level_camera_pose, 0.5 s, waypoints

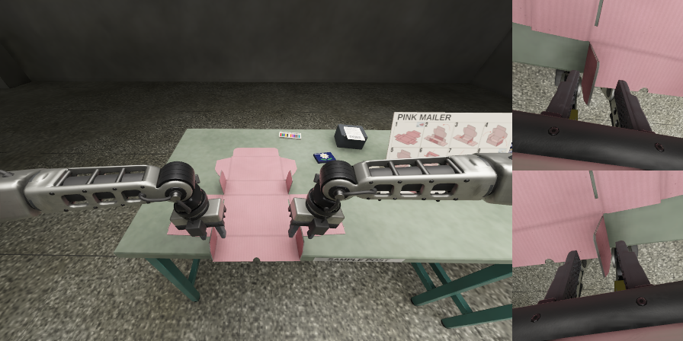R 122 449 233, -16 99 0, 99 16 1, 44. L -116 448 230, 16 99 1, 99 -16 1, 44. Base. Head 0 43. Camera 527, 0 68 73, 100 0 0
R530612308484599500599516501044 L471612308516599501599484501044 B500500500 E500500

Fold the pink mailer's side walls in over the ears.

R531612308486599500599514501044 L470612307514599501599486501044 E500499
